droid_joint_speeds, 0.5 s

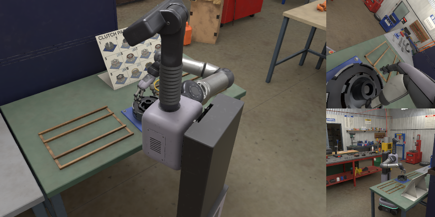R joints 129 108 55 121 -68 -76 -55, 338 -284 110, 0 0 -100, 34 94 0, 81, tips 13 -10 103, 20 88 105, 5 89 105, -8 34 55. Torso joints 778. Base. Camera -307 620 928, 41 -67 -62, -84 -54 2

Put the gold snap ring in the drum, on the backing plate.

[0.03, -0.09, -0.01, -0.35, 0.10, -0.10, -0.26, 0.53, 0.000, 0.047, 0.001, 0.000, -0.040, 0.001, 0.000, -0.040, 0.000, 0.000, 0.000, 0.000, 0.000, 0.000, 0.000, 0.000]
